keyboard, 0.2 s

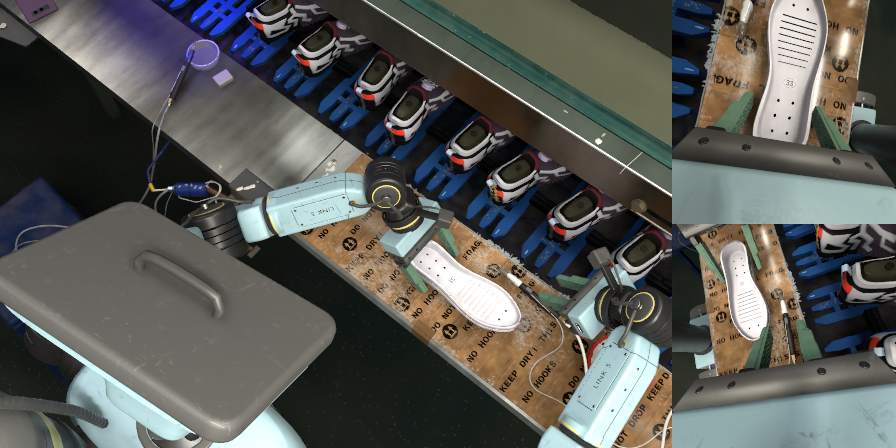R 304 1232 466, -46 74 49, 73 0 69, 34. L 116 1306 542, 43 82 -38, -66 0 -75, 82. Camera 1322, -4 90 44, 100 5 0

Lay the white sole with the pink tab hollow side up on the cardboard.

R> a5 f27 w7
